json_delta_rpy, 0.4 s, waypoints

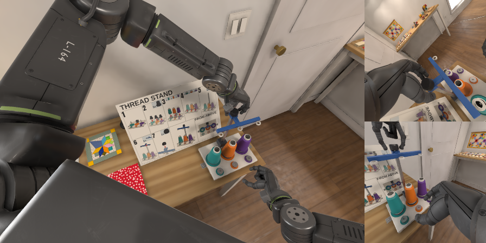R 365 -120 158, 18 63 -76, 96 -27 0, 24, tips 12 13 104, 12 64 105, 5 36 63, -8 34 55, -18 33 50. L 522 -4 268, -1 2 -100, -64 77 3, 40, tips 12 -13 105, 20 -66 105, 5 -66 105, -8 -33 55, -18 -32 50. Base. Head 23 56. Camera 119 25 741, 51 22 -83, 39 -92 0

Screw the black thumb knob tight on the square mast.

{"right": {"position": {"x": 0.0, "y": 1.6, "z": 0.4}, "rotation": {"roll": -0.2, "pitch": 0.0, "yaw": 0.0}, "thumb": {"thumb_x": 0.0, "thumb_y": -0.2, "thumb_z": 0.0}, "index": {"index_x": 0.0, "index_y": -0.2, "index_z": 0.0}, "middle": {"middle_x": 0.0, "middle_y": 0.0, "middle_z": 0.1}, "ring": {"ring_x": 0.0, "ring_y": 0.0, "ring_z": 0.1}, "little": {"little_x": 0.2, "little_y": 0.0, "little_z": 0.0}}, "left": {"position": {"x": 2.3, "y": -0.7, "z": 2.4}, "rotation": {"roll": -1.2, "pitch": -0.7, "yaw": 49.3}, "grip": 0.39, "thumb": {"thumb_x": 0.1, "thumb_y": -3.8, "thumb_z": 0.0}, "index": {"index_x": 0.0, "index_y": 3.2, "index_z": 0.0}, "middle": {"middle_x": 0.0, "middle_y": 3.2, "middle_z": 0.0}, "ring": {"ring_x": 0.0, "ring_y": 0.0, "ring_z": 1.0}, "little": {"little_x": 0.0, "little_y": -1.0, "little_z": 0.0}}, "base": {"forward": 0.1, "left": 0.0, "turn_left": 0.0}}
